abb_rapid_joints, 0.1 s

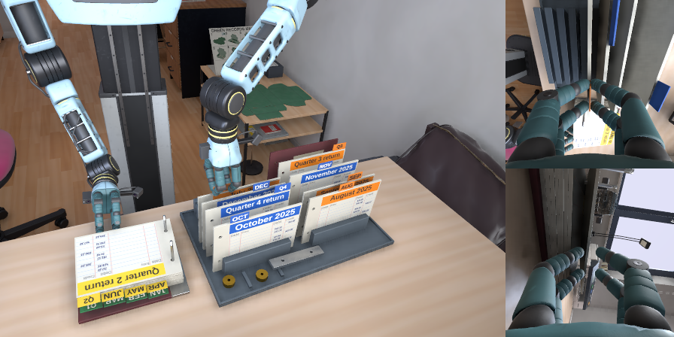R joints -7 -6 -24 49 24 48 -32, 452 -63 812, 99 11 -3, 1 14 99, 16, tips 19 -16 131, 19 16 131, -19 16 131, -19 -16 131. L joints 90 36 -126 91 -90 55 66, 474 196 908, 0 0 -100, 98 19 0, 0, tips 19 8 130, 19 -7 129, -19 -8 129, -19 8 129. Torso joints 833. Base. Camera 1111 73 1438, -77 23 -59, 25 97 6
T_ROB_R: MoveAbsJ [-6.6,-5.7,-24.4,49.2,23.7,48.2,-32.1], vmax, fine, tool0;
T_ROB_R: g_MoveTo 15.6;
T_ROB_R: Set_thumb [18.8,-15.6,130.7];
T_ROB_R: Set_index [18.6,16.1,131.0];
T_ROB_R: Set_middle [-18.6,15.7,131.1];
T_ROB_R: Set_ring [-18.6,-16.5,131.0];
T_ROB_L: MoveAbsJ [90.4,36.3,-125.6,90.9,-90.4,54.8,65.6], vmax, fine, tool0;
T_ROB_L: g_MoveTo 0.0;
T_ROB_L: Set_thumb [18.8,8.0,129.5];
T_ROB_L: Set_index [18.6,-7.2,129.3];
T_ROB_L: Set_middle [-18.6,-8.0,129.0];
T_ROB_L: Set_ring [-18.6,8.1,129.3];
Set_torso [832.6];
Set_base [0.0,0.0,0.0];

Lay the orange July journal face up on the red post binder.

T_ROB_R: MoveAbsJ [-9.9,-1.3,-25.7,54.6,26.0,47.5,-31.6], vmax, fine, tool0;
T_ROB_R: g_MoveTo 16.9;
T_ROB_R: Set_thumb [18.8,-15.7,130.6];
T_ROB_R: Set_index [18.6,16.6,130.9];
T_ROB_R: Set_middle [-18.6,16.2,131.2];
T_ROB_R: Set_ring [-18.6,-18.8,130.2];
T_ROB_L: MoveAbsJ [90.3,36.3,-125.6,90.8,-90.5,54.7,65.5], vmax, fine, tool0;
T_ROB_L: g_MoveTo 6.7;
T_ROB_L: Set_thumb [18.8,11.9,131.4];
T_ROB_L: Set_index [18.6,-11.5,131.0];
T_ROB_L: Set_middle [-18.6,-11.4,130.9];
T_ROB_L: Set_ring [-18.6,11.6,131.3];
Set_base [-0.1,-0.1,0.0];
